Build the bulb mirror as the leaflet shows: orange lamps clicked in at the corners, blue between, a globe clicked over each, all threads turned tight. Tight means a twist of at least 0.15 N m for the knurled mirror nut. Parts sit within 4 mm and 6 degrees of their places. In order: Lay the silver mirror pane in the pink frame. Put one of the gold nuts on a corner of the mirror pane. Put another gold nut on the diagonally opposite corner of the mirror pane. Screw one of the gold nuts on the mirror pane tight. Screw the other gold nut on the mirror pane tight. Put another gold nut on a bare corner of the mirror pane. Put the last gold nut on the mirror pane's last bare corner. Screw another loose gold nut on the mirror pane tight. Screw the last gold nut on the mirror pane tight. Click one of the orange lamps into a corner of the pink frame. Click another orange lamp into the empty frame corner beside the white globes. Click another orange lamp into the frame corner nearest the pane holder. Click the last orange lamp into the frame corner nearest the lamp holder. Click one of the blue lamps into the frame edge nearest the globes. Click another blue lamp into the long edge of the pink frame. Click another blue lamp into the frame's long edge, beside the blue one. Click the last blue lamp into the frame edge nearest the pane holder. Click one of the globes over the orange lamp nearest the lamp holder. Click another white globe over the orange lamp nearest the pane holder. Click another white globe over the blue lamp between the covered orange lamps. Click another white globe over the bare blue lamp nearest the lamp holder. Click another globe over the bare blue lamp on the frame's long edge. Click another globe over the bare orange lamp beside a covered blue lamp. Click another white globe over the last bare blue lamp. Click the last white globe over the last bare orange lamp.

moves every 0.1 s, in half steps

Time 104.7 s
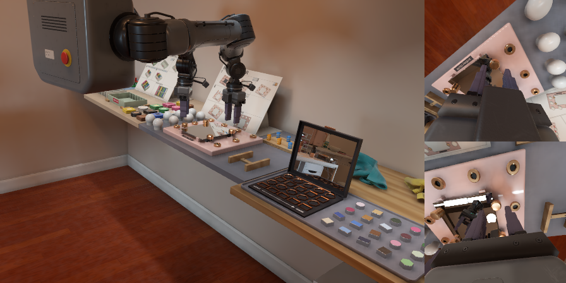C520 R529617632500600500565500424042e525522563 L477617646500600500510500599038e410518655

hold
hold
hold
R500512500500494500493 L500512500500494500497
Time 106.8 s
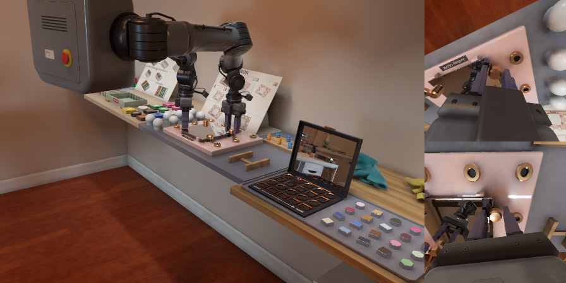C520 R529629632500600500579500439035e523528564 L478629646500600500482500598035e413527654

R500500500500458500500 L500500500500426500500
R500500500500458500500 L499500502500424500500
R499500502500458500500 L500500500500424500500
R500500500500456500500 L500500500500424500500e497502501
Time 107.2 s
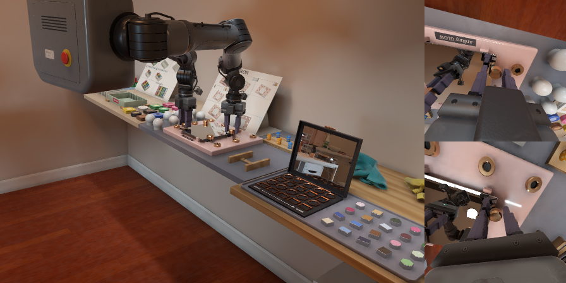C520 R529629632500600500595500469035e523526565 L478629646500600499430500571035e411532655

R500500500500456500500 L500500500500424500500e500494500
R500500500500458500500 L502500501500424500500
R500500500500458500500e500498500 L500500500500424500500e504500500
R500498500500458500500 L498500499502424501500
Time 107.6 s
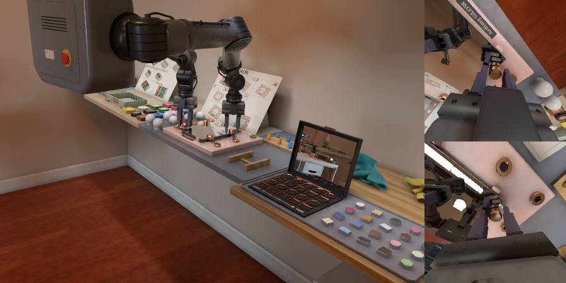C520 R529629632500600500600500502035e522524565 L478629646500600500402500520035e411531655

R501500498500458500500e501504498 L500500500500424500500e503494502
R500500500500458500500 L500502500500424500500
R500500500500458500500 L500498500500424500500e497504501
R500498500500456500500e499498502 L498500499500424500500e503496502
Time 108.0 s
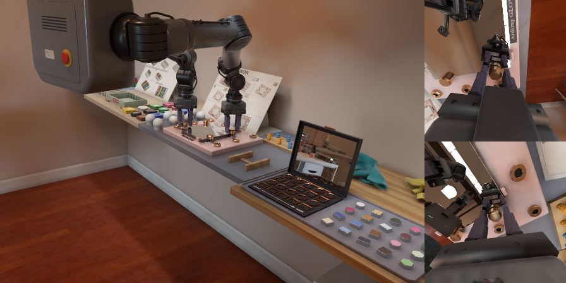C520 R529629632500600500594500535035e522523566 L478629646500600500408500462035e411532655

R500500500500456500500e502508497 L500500500500424500500
R501502498500458500500 L500500500500424500500e504500500
R500500500500458500500e500502500 L500500500500424500500e500494500
R499498502500458500500 L502498501500424500500
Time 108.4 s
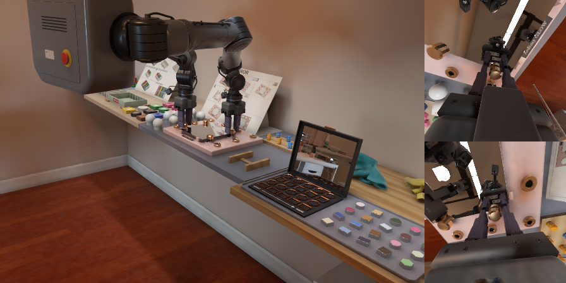C520 R529629632500600500577500564035e522524565 L478629646500600500445500417035e411531655

R500500500500458500500 L500500500499424502500e504498498
R500500500498456499500e498504503 L498502499500424500500
R500500500500456500500 L500500500500424500500e497502501
R500502500500458500500 L497502501500424500500e504498500
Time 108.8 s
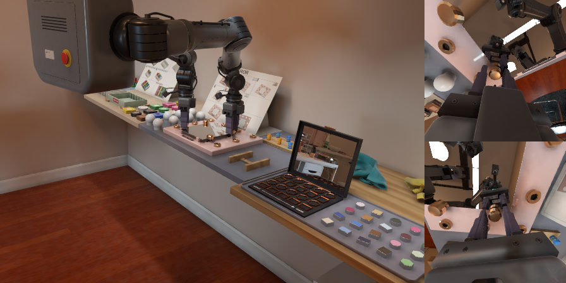C520 R529629632500600500551500586035e522524565 L477629646500600500501500400035e411532655

R501500498500458500500 L502498501500424500500
R500500500500458500500 L501498498500424500500e503496499
R500500500500458500500 L500502500500424500500
R499498502500458500500 L500500500500424500500e497508501
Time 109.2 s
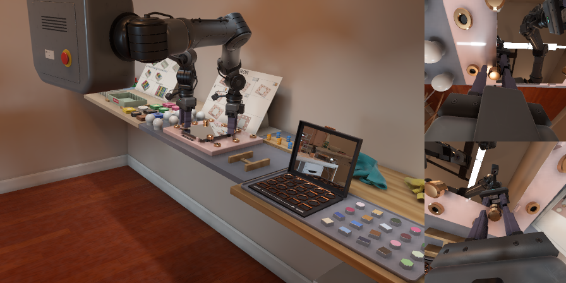C520 R529629632500600500521500598035e521522566 L478629646500600500557500418035e411532655

R500498500500458500500 L500500500500424500500
R500500500500460500486 L502498501500430500486
L498502499500460500500
R500500500500506500500 L500500500500500500500
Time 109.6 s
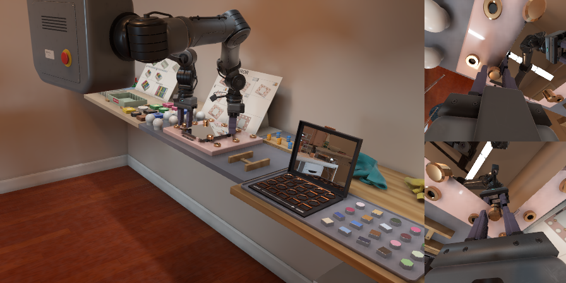C520 R529629632500600500500500600030e520520567 L478629646500600500584500445035e410535655

R500500500500548500500 L499500502500548500500
R501500503500586500500 L500500500500586500500e505476499
R499500502500600500500 L500500500500602500500
R499500502500602500493 L500500500500604500500
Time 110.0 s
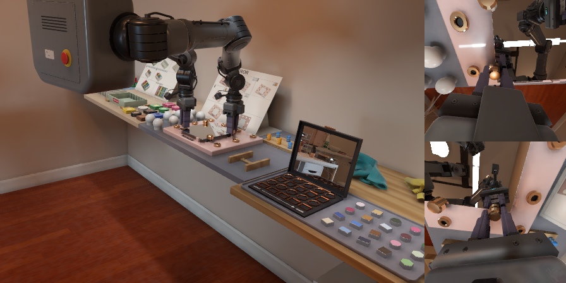C520 R529629631500600500559500581027e522524566 L478629646500600500534500406027e411531655

R499500502502604501500 L500500500500604500493e511470497
R501500503502604501500 L502500501500606500504
R501500503500602500500 L502500501500604500500
R499500502500602500500 L502500501500604500500e510470494
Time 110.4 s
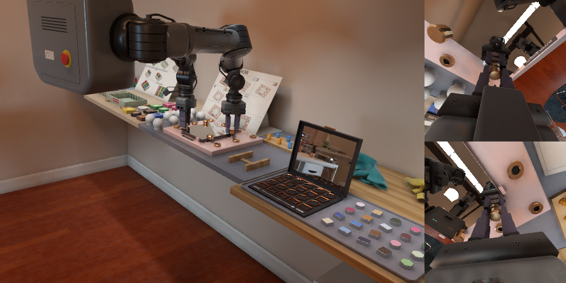C520 R529629631500600500599500513027e523530564 L478629646500600500455500411027e413525654

R499500502502604501500 L502500501500604500500
R499500502502602501500 L502500501500604500500
R502500501500602500500e501512498 L502500501500604500500e513470489
R501500503500604500500e500502500 L502500501500604500500e509480496
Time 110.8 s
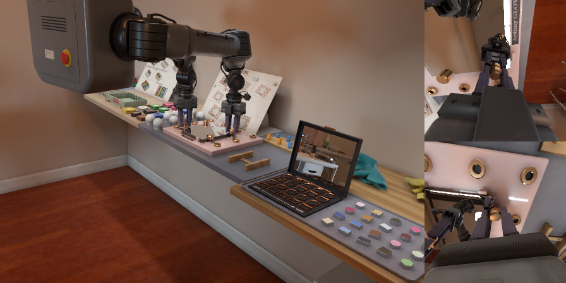C520 R529629632500600500579500438027e524534563 L478629646500600500404500471027e416518652

R501500503500602500500e499500497 L502500501500604500500e501498503
R502500501500602500500e499500497 L502500501500604500500
R502500501501604498500e501500498 L502500501500604500500e501498498
R502500501500604500500e500502500 L502500501500604500500e495508504
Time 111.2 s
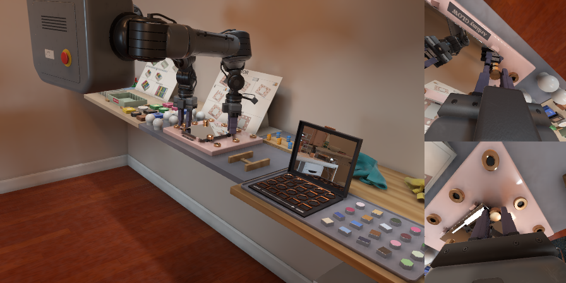C520 R529629632500600500510500401027e524534563 L477629646500600500413500549027e416517651

R502500501500602500500e500500500 L502500501500604500500e498500503
R502500501500602500500e500498500 L502500501498606499500e499498502
R502500501500602500500e500502500 L502500501498606499500e499502502
R502500501500604500500e500500500 L502500501500604500500e500498500
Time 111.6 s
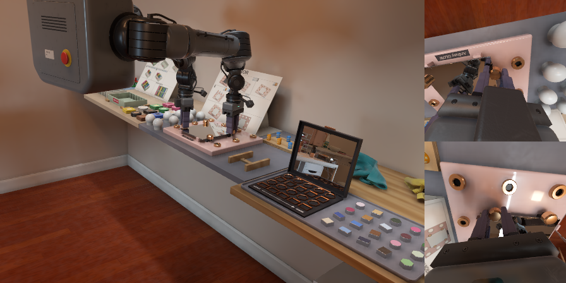C520 R529629632500600500436500423027e524534563 L477629646499600500476500597027e416517651

R502500501500604500500e500498500 L502500501500604500500e499500502
R500500500500602500500e500502500 L502500501498604499500e497504501
R500500500500604500500e500500500 L502500501498604499500e497498501
R500500500500604500500 L502500501498604499500e500498500
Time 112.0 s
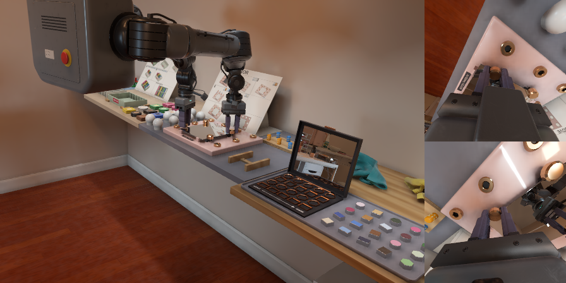C520 R529629632500600500400500492027e524534563 L477629646500600500554500584027e416517651

R500500500500602500500e500502500 L502500501500604500500e497500501
R500500500500602500500e499494502 L502500501500606500500e497498501
R500500500500604500500 L502500501500606500500
R500500500500596500510 L502500501500596500510
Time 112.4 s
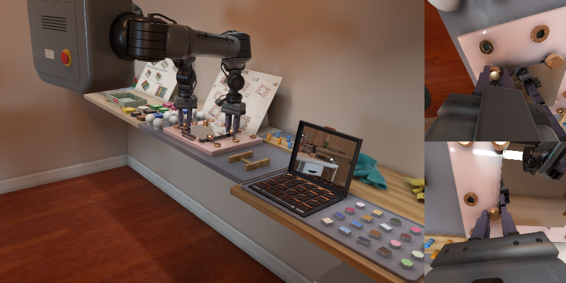C520 R529629632500600500425500566027e524535563 L477629646500600500598500520027e417516651

R500500500500556500508 L502500501500556500508
R500500500500506500500 L502500501500506500500
R500500500500454500500e500482504 L502500501500454500500
R502500501500414500500 L500500500500414500500
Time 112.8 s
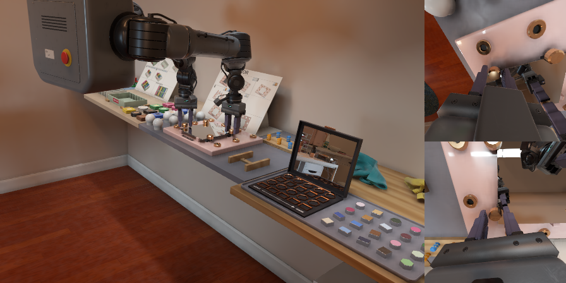C520 R529629632500600500418500558035e524535563 L478629646500600500596500529035e417515650

R499500502500398500500 L498500499500398500500
R499500502500398500500 L498500499500394500500
R500500500500398500500 L500500500500394500500
R501500498500398500500e496472502 L500502500500396500500
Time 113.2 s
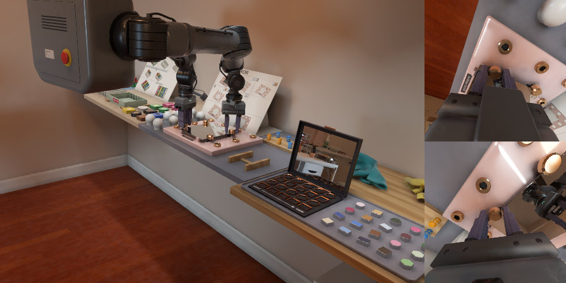C520 R529629632500600500402500482035e524531564 L478629646500600500545500590035e414522653

R501500498500398500500 L500502500500396500500
R500500500500396500500 L500500500500396500500
R499500502500396500500 L500500500502396501500
R500500500500406500500 L500500500500404500500
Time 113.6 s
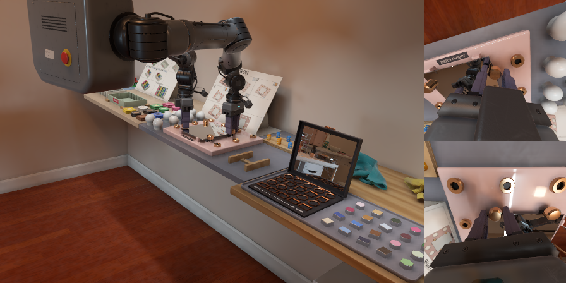C520 R529629632500600500444500417035e522525565 L478629646500600500467500594035e412529655

R501500498500442500500e502494501 L500500500500442500500
L499500502500480500500e504496500
hold
R502498501501500498500
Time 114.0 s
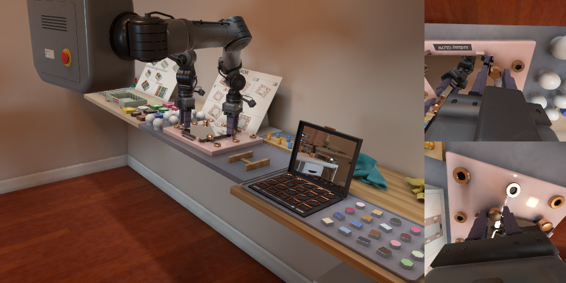C520 R529629632500600500459500409035e522524566 L478629646500600500451500587035e411530655

R500500500
hold
R500500500500494500500 L500500500500494500500
R500500500500456500500e501504498 L500500500500456500500
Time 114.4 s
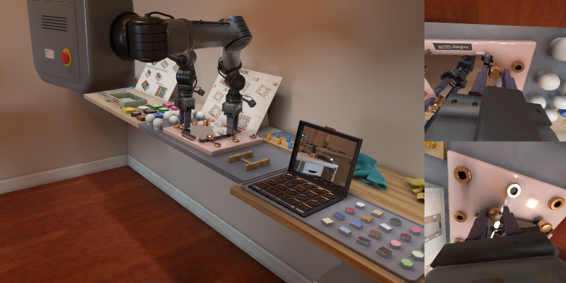C520 R529629632500600500466501406035e522524565 L478629646500600500445500583035e411530655

R500500500500416500500e501508498 L500500500499416502500e502506501
R500502500500402500500e501504498 L500502500499400502500
R500500500500398500500e502504501 L501500498500396500500e501502503
R500498500498396499500e498500503 L500500500500396500500e500494500
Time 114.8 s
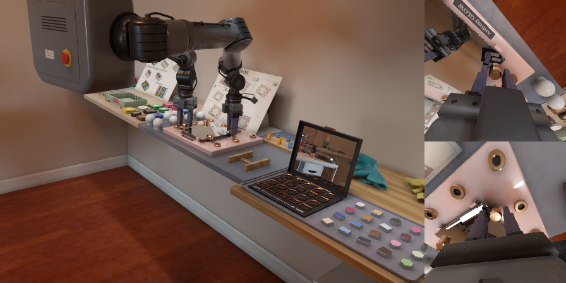C520 R529629632500600500540500408035e523525565 L478629646500600500402500521035e411531655

R500500500498396499500e496498502 L500498500502396501500e504498498
R500500500500398500500e500498500 L500500500500394500500e502504501
R500500500500398500500e500500500 L501500498500394500500e500500500
R502500501500398500500e500502500 L500500500500396500500e500500500
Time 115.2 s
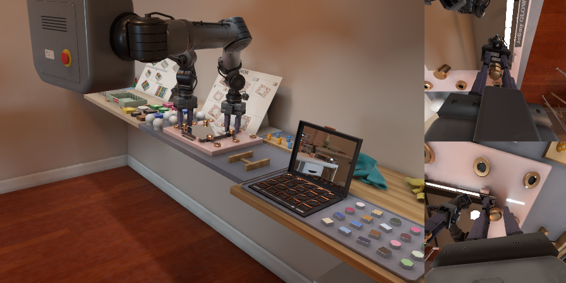C520 R529629632500600500594500465035e522524565 L478629646500600500418500443035e411531655

R499500502500396500500e500502500 L500500500500396500500e500498500
R500502500500396500500e500500500 L499502502499396502500e505498499
R500502500500398500500e500500500 L500500500500396500500e500502500
R500500500500398500500e500500500 L501498498500396500500e499504502
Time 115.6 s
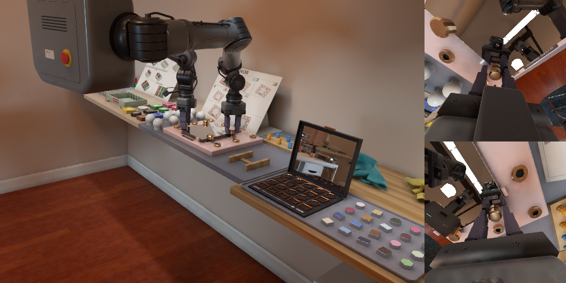C520 R529629632500600500591500542035e522525565 L478629646500600500484500401035e411531655

R500498500500396500500e500498500 L498500499500396500500e499502502
R500500500500396500500e499496502 L500500500500396500500e504492500
R500500500500398500500 L500500500500396500500
R500500500500398500500 L500500500500396500500e495518501
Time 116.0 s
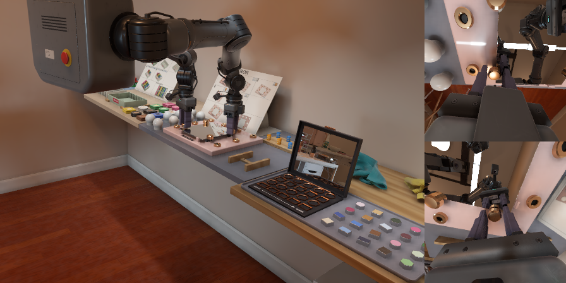C520 R529629632500600500533499594035e522523566 L478629646500600500560500420035e411532655

R500500500500406500486 L499502502500404500486
R500500500500444500500 L500500500500444500500
R500500500500494500500 L500500500500492500500
R500500500500546500500 L500500500500546500500
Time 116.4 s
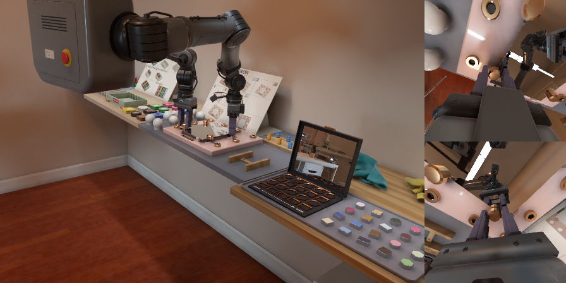C520 R529629631500600500507500600027e520520567 L478629646500600500580500439027e410535655

R500500500500586500500 L500500500500586500500e505474499
R499500502500602500500 L500500500500602500500
R499500502500604500500 L500500500500606500500
R499500502502604501493 L500500500500606500494
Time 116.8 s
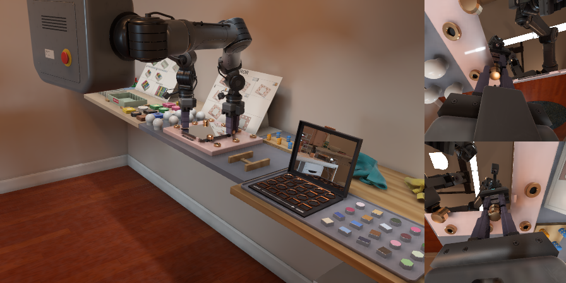C520 R529629631501600500574500567027e522525565 L478629646500600500514500401027e411530655

R499500502502604501500 L500500500500604500500e511470497
R499500502500604500500 L500500500500604500500
R501500503500602500500 L500500500500604500500
R501500503502602501500 L500500500500604500500e512470491
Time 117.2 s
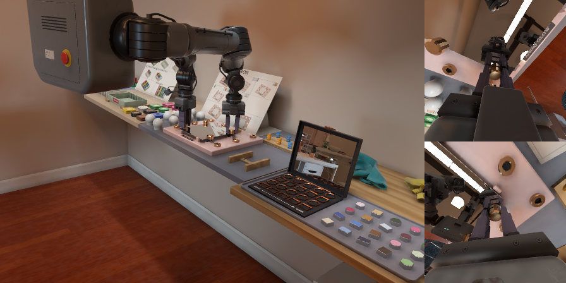C520 R529629631500600499600500494027e523531564 L478629646500600500438500422027e413524654

R501500503502602501500 L502500501500604500500
R501500503500604500500e499512497 L502500501500604500500
R501500503500604500500 L501500503500604500500e510482492
R501500503503602499500e502502497 L501500503500606500500e503496495
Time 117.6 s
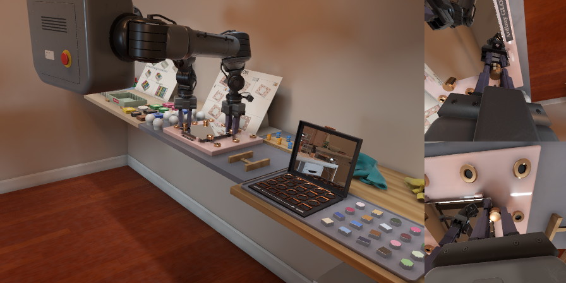C520 R529629631500600500565500424027e524535563 L478629646500600500400500491027e416518652

R501500503501602498500e501496498 L501500503500606500500e504500500
R502500501500602500500e500500500 L501500503500604500500e499498502
R502500501500604500500e501500498 L502500501501604498500e501504503
R502500501500604500500e500500500 L502500501501604498500e503500499
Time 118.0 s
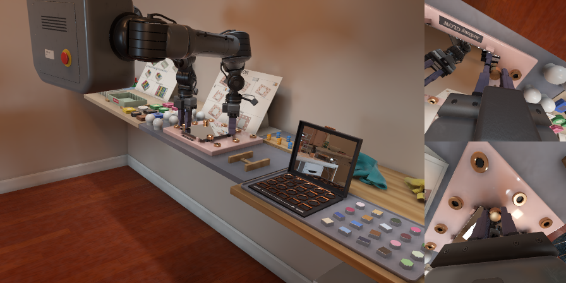C520 R529629632500600500491500400027e524534563 L477629646500600500425500566027e416518652

R502500501500602500500e501500498 L502500501500604500500e501500503
R502500501500604500500e499500497 L502500501500604500500
R502500501500604500500e501500498 L502500501500604500500e502496501
R502500501500602500500e501502498 L502500501500604500500e496508507
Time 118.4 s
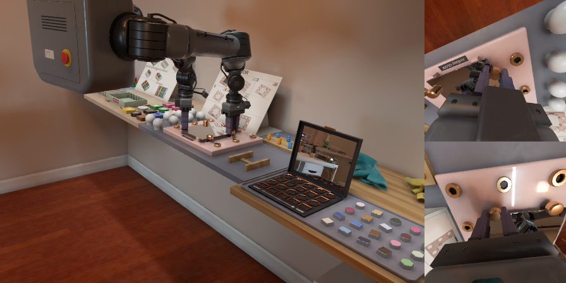C520 R529629632500600500422500437027e524534563 L477629646499600500496500600027e417517651

R502500501501602498500e502500501 L502500501498604499500
R502500501500604500500e500498500 L502500501498606499500e500496500
R500500500500604500500e500502500 L502500501500606500500e499506502
R500500500500604500500e501500498 L502500501500604500500e503502499
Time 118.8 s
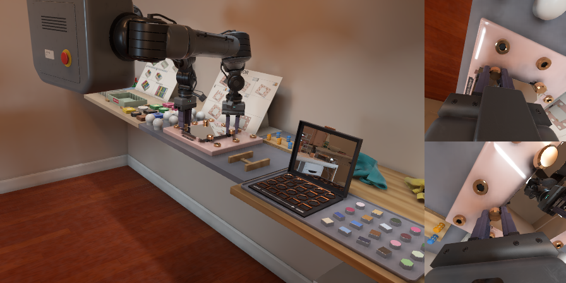C520 R529629632500600500400500503027e524534563 L477629646499600500563500578027e416517651

R500500500500602500500 L502500501498604499500e500498500
R500500500500602500500e500502500 L503500499498604499500
R500500500500594500510 L502500501500596500510
R500500500500554500508 L502500501500556500508
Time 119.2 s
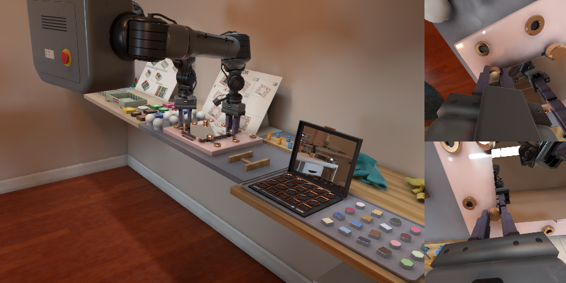C520 R529629632500600500430500571027e524535563 L477629646500600500599500512027e418515650

R500500500500508500500 L502500501500508500500
R500500500500456500500 L502500501500454500500
R500500500500414500500 L502500501500412500500
R500498500500398500500e499470506 L500500500500396500500
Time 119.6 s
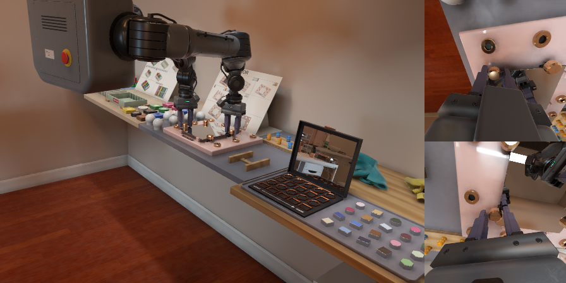C520 R529629632500600500409500540035e524534563 L478629646500600499588500548035e417517651

R499498502500398500500 L498500499500396500500
R500500500500398500500 L498500499502396501500
R500500500500398500500 L500500500502396501500
R502498501500396500500 L501500498500396500500
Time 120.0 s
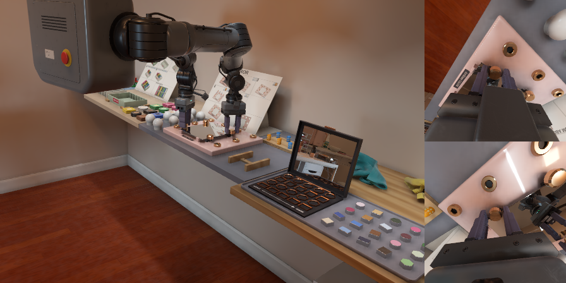C520 R529629632500600500407500463035e523529565 L478629646500600500526500597035e414524654

R500500500500396500500 L500500500500396500500
R500500500500398500500 L500500500500396500500
R501500498500398500500e499490502 L500502500500396500500
R500500500500398500500e499494502 L499502502500396500500
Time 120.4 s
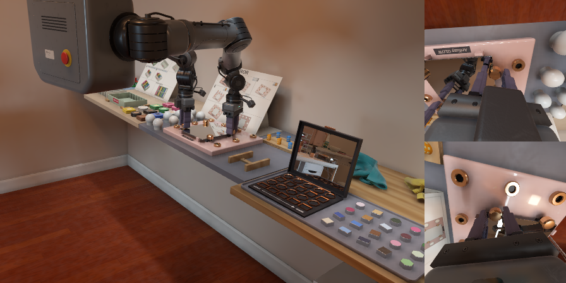C520 R529629632500600500462500407035e522525565 L478629646500600500448500585035e411531655

R500500500500398500500e500500500 L500500500500396500500e497504501
R500498500500398500500e503502499 L500498500500396500500
R502500501500398500500e501502498 L502498501500396500500e504498498
R500500500500396500500e500502500 L500502500499396502500e504496498
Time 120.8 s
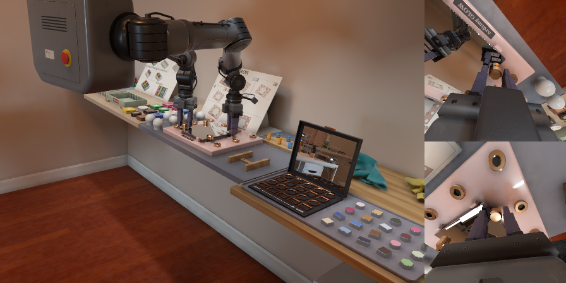C520 R529629632500600500540500408035e522525566 L478629646500600500402500521035e411532655

R500500500500396500500e500498500 L500500500500396500500e503498499
R500502500500398500500e500496500 L499500497500394500500e498502499
R500500500500398500500e501500498 L500500500500396500500e501500498
R500498500500396500500e502502497 L500500500499396502500e502498497
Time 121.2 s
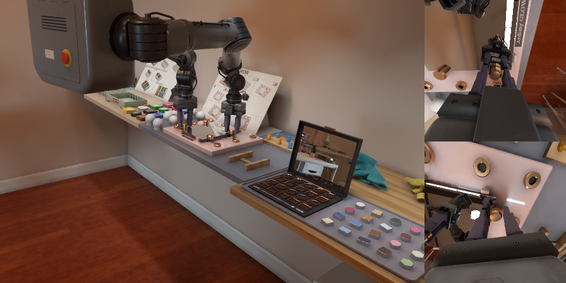C520 R529629632500600500594500465035e522525566 L478629646500600500417500444035e411532655

R500500500500396500500e501502498 L500498500499396502500e501500498
R500502500500398500500e500498500 L500500500500396500500e498498499
R500500500500398500500e500496500 L500500500500396500500e503500499
R500498500500398500500e500498500 L500500500500396500500e497500501
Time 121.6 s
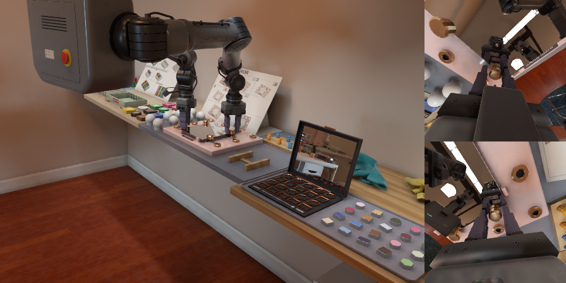C520 R529629632500600500594500533035e522524566 L478629646500600500474500404035e411531655

R500500500500396500500e500500500 L500500500500394500500e502502501
R500500500500396500500e501502498 L500500500500394500500e503498499
R500500500500404500500 L500500500500404500500
R502500501500442500500e499498502 L500500500500442500500e497506501
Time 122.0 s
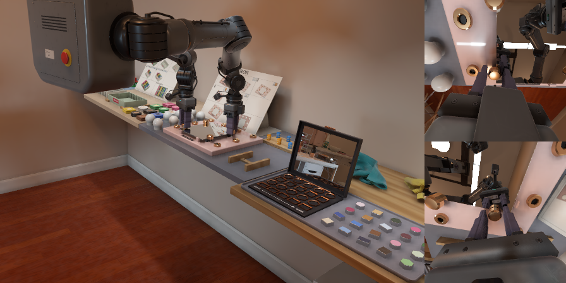C520 R529629632500600500539500592035e522524566 L478629646500600500554500416035e411532655

L498500499500480500500
R500500500500498500500
hold
R500500500500494500500 L499500502500494500500
